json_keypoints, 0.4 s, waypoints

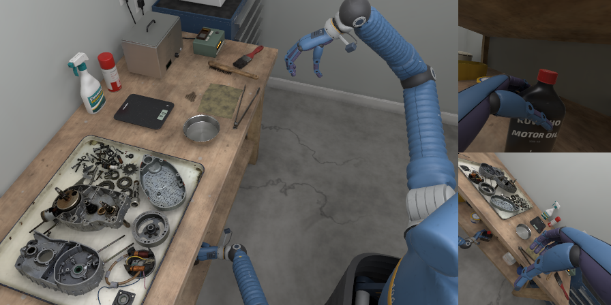R 507 -528 1236, 0 1 -100, 99 17 0, 70, tips 14 -1 143, 23 84 142, 6 84 142, -11 84 138. L 857 -209 393, 82 -38 -43, -52 -80 -30, 55, tips 14 -9 146, 22 -79 143, 4 -79 144, -11 -79 139. Camera 451 463 1978, 20 -61 -77, -95 -31 0
{"right": {"points": [506.7, -528.8, 1355.7, 462.4, -535.5, 1235.7, 550.9, -520.3, 1235.8], "thumb": [14.5, -1.1, 142.7], "index": [23.3, 83.6, 142.2], "middle": [6.2, 83.8, 142.2], "ring": [-10.8, 84.3, 137.7]}, "left": {"points": [758.6, -164.0, 444.2, 837.4, -239.0, 381.3, 876.7, -179.1, 404.0], "thumb": [13.6, -8.8, 145.6], "index": [21.9, -79.3, 143.2], "middle": [4.5, -78.6, 143.6], "ring": [-11.4, -78.7, 138.8]}}

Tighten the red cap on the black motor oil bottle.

{"right": {"points": [506.4, -528.7, 1355.7, 462.1, -535.4, 1235.7, 550.8, -520.2, 1235.8], "thumb": [14.6, -1.0, 142.8], "index": [23.2, 83.4, 142.2], "middle": [6.1, 83.6, 142.2], "ring": [-10.8, 84.4, 137.7]}, "left": {"points": [758.0, -164.0, 442.4, 840.6, -233.2, 381.6, 872.1, -185.4, 399.9], "thumb": [18.8, -59.1, 141.6], "index": [20.0, -46.3, 133.0], "middle": [5.1, -62.2, 138.7], "ring": [-10.2, -70.2, 136.4]}}
